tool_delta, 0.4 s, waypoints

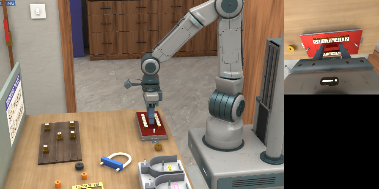R 33 689 1402, 1 100 1, -12 -1 99, 52. Base. Camera 737, 0 39 92, 100 0 0

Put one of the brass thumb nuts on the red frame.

R498467457500500461500
